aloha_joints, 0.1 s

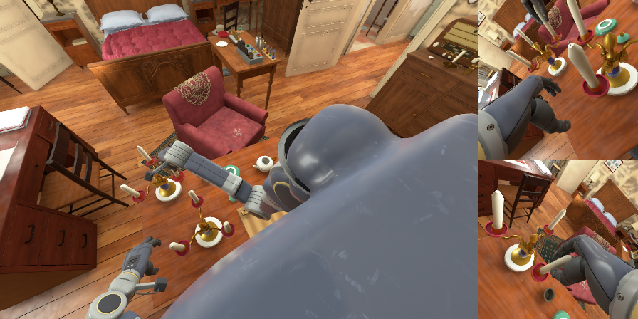R joints 0 16 -20 95 -6 -71 20, 528 -88 272, 6 3 -100, 100 4 7, 12, tips 15 33 124, 24 60 125, 6 61 125, -10 43 56, -22 41 51. L joints 29 -32 -13 120 23 -65 -55, 302 151 204, 0 0 -100, -86 51 0, 65, tips 15 -6 124, 24 -87 126, 6 -87 125, -10 -40 66, -22 -39 60. Torso joints 804. Base. Head -45 57. Camera 81 -49 871, 38 -38 -84, -71 -71 0
[0.506, -0.559, -0.229, 2.086, 0.403, -1.130, -0.968, 0.68, 0.015, -0.006, 0.124, 0.024, -0.087, 0.126, 0.006, -0.087, 0.125, -0.010, -0.040, 0.066, -0.022, -0.039, 0.060, -0.006, 0.281, -0.349, 1.654, -0.109, -1.235, 0.342, 0.13, 0.015, 0.033, 0.124, 0.024, 0.060, 0.125, 0.006, 0.061, 0.125, -0.010, 0.043, 0.056, -0.022, 0.041, 0.051, 0.804, 0.000, 0.000, 0.000, -0.785, 1.001]

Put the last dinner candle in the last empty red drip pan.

[0.506, -0.559, -0.229, 2.086, 0.403, -1.129, -0.968, 0.68, 0.015, -0.006, 0.124, 0.024, -0.087, 0.126, 0.006, -0.087, 0.125, -0.010, -0.040, 0.065, -0.021, -0.039, 0.060, -0.007, 0.276, -0.349, 1.650, -0.113, -1.227, 0.344, 0.00, 0.016, 0.046, 0.120, 0.023, 0.054, 0.123, 0.006, 0.054, 0.122, -0.010, 0.044, 0.055, -0.021, 0.041, 0.052, 0.804, 0.000, 0.000, 0.000, -0.784, 1.001]
